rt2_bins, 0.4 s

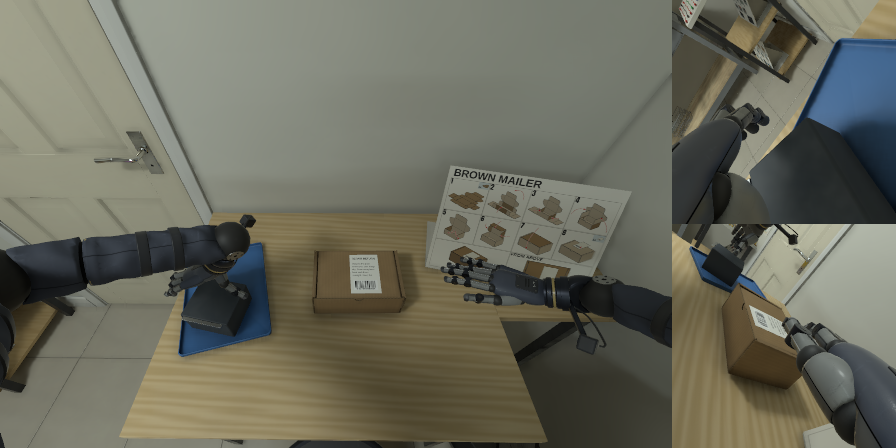R 433 -323 112, 17 37 -92, 39 83 40, 30, tips 56 104 75, 27 143 97, 4 154 102, -17 141 102, -40 123 86. L 462 295 94, -20 -2 -98, -20 -98 6, 96, tips 15 36 107, 21 -130 107, 4 -131 108, -13 -130 105, -31 -125 83. Base. Head 0 48. Camera 129 0 716, 67 0 -74, 0 -100 0

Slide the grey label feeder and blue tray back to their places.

0 128 128 128 128 128 128 176 128 128 128 128 128 128 128 128 128 128 128 128 128 128 128 128 128 109 128 128 128 0 128 128 128 128 128 128 128 128 128 128 128 128 128 128 128 128 128 128 128 128
